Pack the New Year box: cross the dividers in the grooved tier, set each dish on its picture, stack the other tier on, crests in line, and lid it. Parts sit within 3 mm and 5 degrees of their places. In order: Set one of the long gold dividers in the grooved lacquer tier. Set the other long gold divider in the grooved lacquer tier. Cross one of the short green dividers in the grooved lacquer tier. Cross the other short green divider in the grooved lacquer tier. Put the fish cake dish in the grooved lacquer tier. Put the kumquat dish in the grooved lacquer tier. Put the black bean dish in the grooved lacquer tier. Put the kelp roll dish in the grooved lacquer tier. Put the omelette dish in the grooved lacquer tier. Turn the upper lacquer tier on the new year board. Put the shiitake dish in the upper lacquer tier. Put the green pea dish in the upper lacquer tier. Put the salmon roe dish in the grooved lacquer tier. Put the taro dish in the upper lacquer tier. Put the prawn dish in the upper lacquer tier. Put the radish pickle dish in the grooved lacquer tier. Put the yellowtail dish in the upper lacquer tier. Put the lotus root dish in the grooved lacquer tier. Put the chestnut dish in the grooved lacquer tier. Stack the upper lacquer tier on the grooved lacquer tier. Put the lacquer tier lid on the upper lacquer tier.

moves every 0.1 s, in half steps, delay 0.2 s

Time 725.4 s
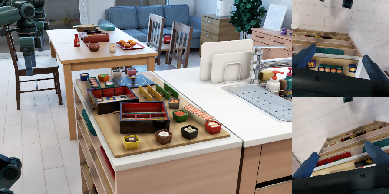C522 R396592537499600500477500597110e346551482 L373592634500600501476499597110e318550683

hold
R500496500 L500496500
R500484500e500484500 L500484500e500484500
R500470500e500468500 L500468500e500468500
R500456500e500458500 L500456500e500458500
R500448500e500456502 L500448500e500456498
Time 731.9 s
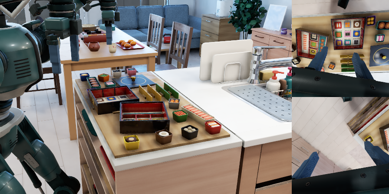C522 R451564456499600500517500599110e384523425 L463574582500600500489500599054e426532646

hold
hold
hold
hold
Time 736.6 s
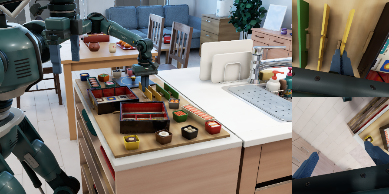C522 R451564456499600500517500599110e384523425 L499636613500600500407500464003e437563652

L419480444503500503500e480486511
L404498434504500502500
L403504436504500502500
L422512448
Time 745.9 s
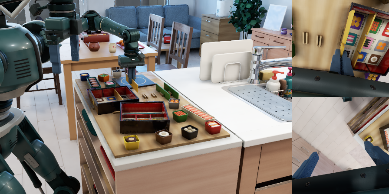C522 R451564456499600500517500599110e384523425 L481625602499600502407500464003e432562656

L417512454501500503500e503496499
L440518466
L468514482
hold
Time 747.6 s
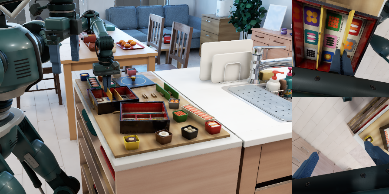C522 R451564455499600500517500599110e384523425 L457630589499600503407500464003e432562656

L500510500
L500510500
hold
hold
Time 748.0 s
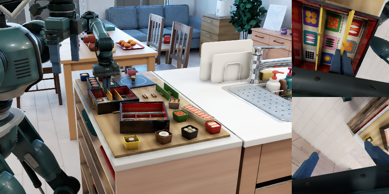C522 R451564455499600500517500599110e384523425 L457632589500600500407500464003e431564657

hold
L500516500
L500530500
L500536500
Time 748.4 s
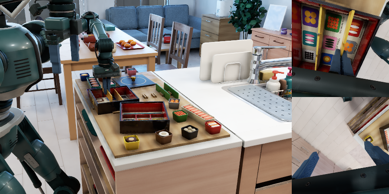C522 R451564455499600500517500599110e384523425 L457633589500600500407500464003e431564657

L498534499
L500524500
L500512500
L500504500
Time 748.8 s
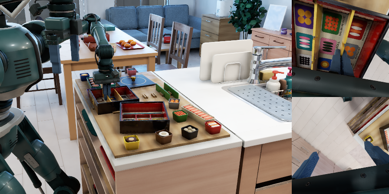C522 R451564456499600500517500599110e384523425 L457641589500600500407500464003e432566657

hold
hold
L500500500500500500519
hold
hold
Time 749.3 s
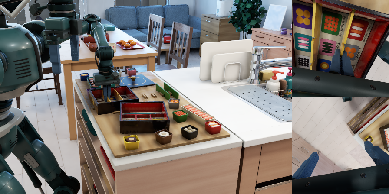C522 R451564456499600500517500599110e384523425 L457642589500600500407500464003e432567656

hold
hold
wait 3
L500464500
L504428502e484474508
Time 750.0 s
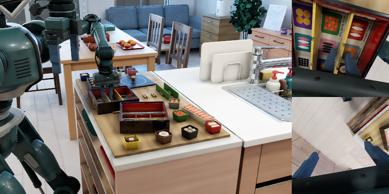C522 R451564456499600500517500599110e384523425 L457642589500600500407500464022e432567656

L526418511
L553430522
L585458536
L608482543
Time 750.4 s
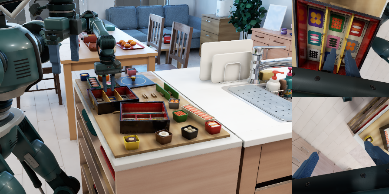C522 R451564455499600500517500599110e384523425 L461628590500600500407500464022e430563657

L619496548
L621496548e536490472
L619496548e541488465
L620496550e546490458
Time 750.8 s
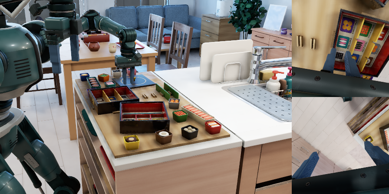C522 R451564456499600500517500599110e384523425 L484624599499600500407499464022e433562655

L618498550e551498452
L617496547
L602498541503500499500
L580498531
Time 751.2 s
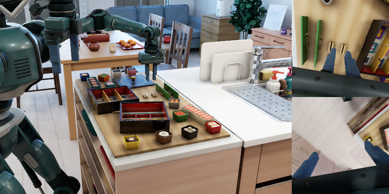C522 R451564456499600500517500599110e384523425 L509622609498600499407498464022e443560646

L544500519
hold
hold
hold
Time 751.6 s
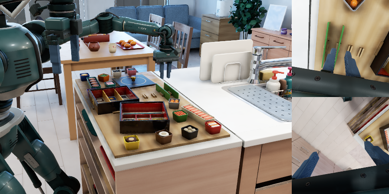C522 R451564455499600500517500599110e384523425 L523622614498600499407498464022e452562635

L496528516
L489554530
L485568535500498500500
L488566528
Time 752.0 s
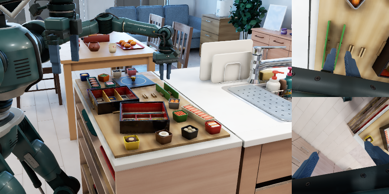C522 R451564455499600500517500599110e384523425 L522626616499600500407499464022e452563636

L492564514
L496556505
L500536500
L501514498
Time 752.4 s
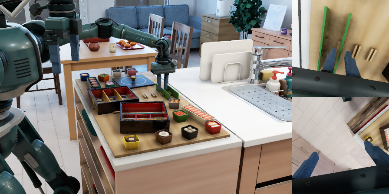C522 R451564456499600500517500599110e384523425 L520640621499600500407499464022e450569639

L501502498
hold
L500500500500500500478
L500500500
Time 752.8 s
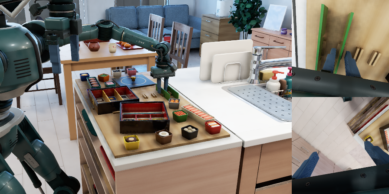C522 R451564455499600500517500599110e384523425 L521643621499600500407499463022e450571639

hold
hold
hold
hold
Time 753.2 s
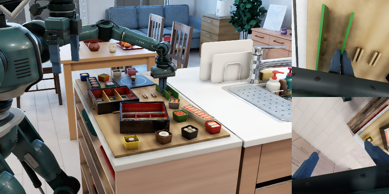C522 R451564456499600500517500599110e384523425 L521643621499600500407499464003e450571639

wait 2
L498462499
L496426498500502500500
L480412491500516500500
L457424484500534500500e467460532
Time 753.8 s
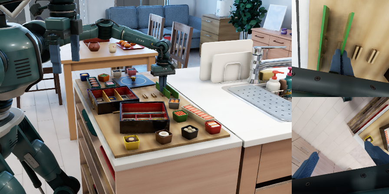C522 R451564456499600500517500599110e384523425 L521638621499600500407499464003e450570640

L427454472500556500500
L402484459502574501500
L390500456502584501500
L389502455502586501500
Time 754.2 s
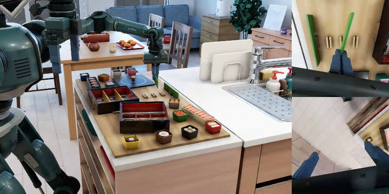C522 R451564455499600500517500599110e384523425 L509625616500600501400500494003e443562647

L389502455502584501500
L388500453500586500500
L388500453502586501500e459504526
L393504455502582501500
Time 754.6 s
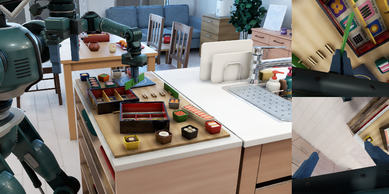C522 R451564456499600500517500599110e384523425 L485625607502600502416500555003e431564657

L411514463502568501500
L435524473499550502500
L467520486499526502500
L489508495499508502500
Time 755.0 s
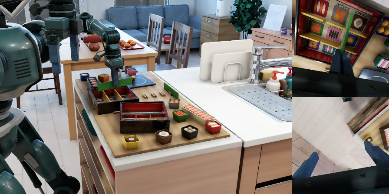C522 R451564455499600500517500599110e384523425 L464627599504600502457500590003e424566662

hold
hold
hold
L502504501
L502510501
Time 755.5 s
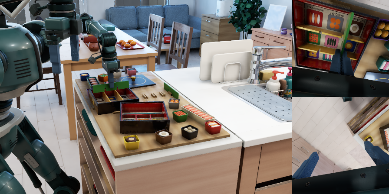C522 R451564456499600500517500599110e384523425 L461629598503600501464500593003e423567662

L502512501503500499500
L502512501
L498508499
L496504498
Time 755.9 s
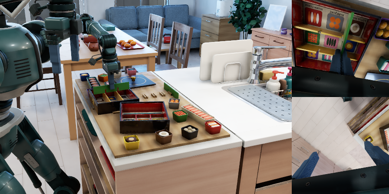C522 R451564456499600500517500599110e384523425 L462631598503600502464499593003e423567662

L498504499499500502500
L500506500498500506500
L500508500498500506500
L500510500
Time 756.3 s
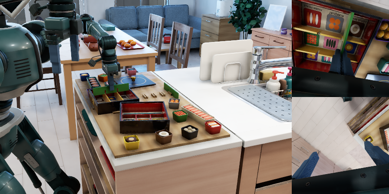C522 R451564456499600500517500599110e384523425 L461632598502600502464499593003e424567662

L500508500
hold
hold
hold
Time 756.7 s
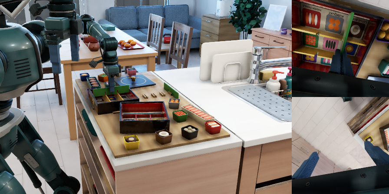C522 R451564456499600500517500599110e384523425 L461634598500600501464499593003e424568662

L500514500
L500528500
L500536500499502502500
L500532500
L500522500
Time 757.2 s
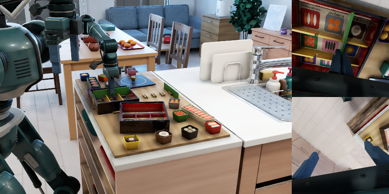C522 R451564456499600500517500599110e384523425 L461637598500600501464499593003e425569662

L500512500
hold
hold
hold
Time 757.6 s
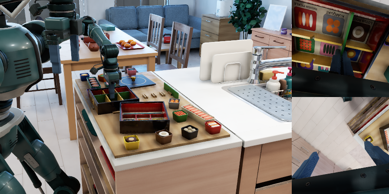C522 R451564456499600500517500599110e384523425 L461642598500600501465499594003e426570661

L500500500500500500519
hold
hold
hold
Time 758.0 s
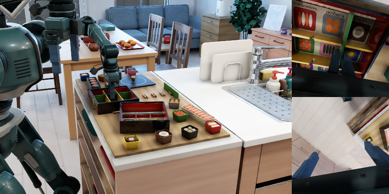C522 R451564456499600500517500599110e384523425 L461642598500600501465499594012e426570661

hold
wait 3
L500462500
L506426502500496500500
L531416509498480499500e496474498
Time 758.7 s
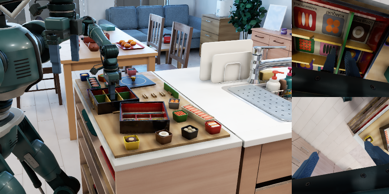C522 R451564456499600500517500599110e384523425 L461641598499600501465499593022e426570661

L564432518500460500500
L597460528500440500500
L618484534500426500500
L627492538500420500500
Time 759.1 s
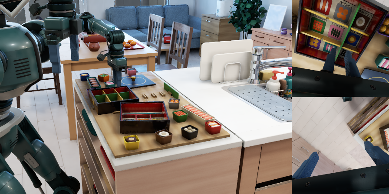C522 R451564456499600500517500599110e384523425 L471625601500600500446500584022e425565661

L629494539500420500500e559482453
L629496539500420500500e562482446
L627496538501422498500
L617498536501428498500
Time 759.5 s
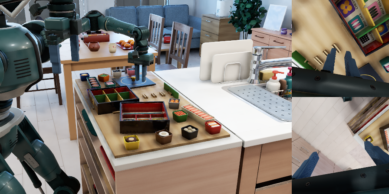C522 R451564456499600500517500599110e384523425 L498623608499600500408499540022e436562653

L606498531501434498500
L592498528503442499500
L577498524503452499500
L566500519501460498500
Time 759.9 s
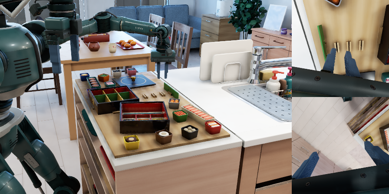C522 R451564456499600500517500599110e384523425 L522622615499600499401499489022e449562639

L544502514501472498500
L519502506
L506500502503498499500
hold
